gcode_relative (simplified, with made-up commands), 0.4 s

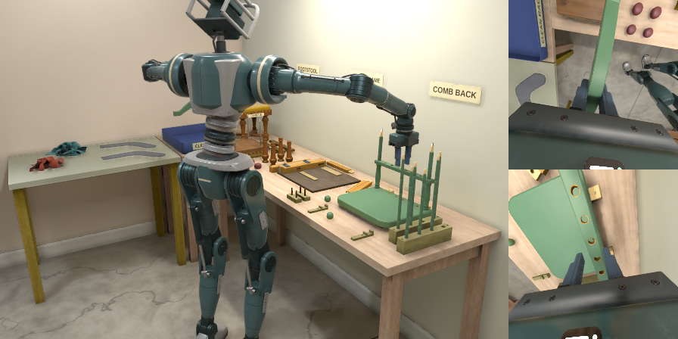R 373 -622 196, 0 -1 -100, 84 -55 1, 35. L 454 485 345, 1 -1 -100, -56 -83 0, 19. Base. Camera -1417 -1136 765, 78 54 -31, 56 -83 -3

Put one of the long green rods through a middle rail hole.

T1 G91 G1 X-23.2 Y13.7 Z42.6 A0.4 B0.1 C-30.3 S27.9
T2 G91 G1 X0.0 Y0.0 Z0.0 A0.0 B0.0 C0.0 S0.1
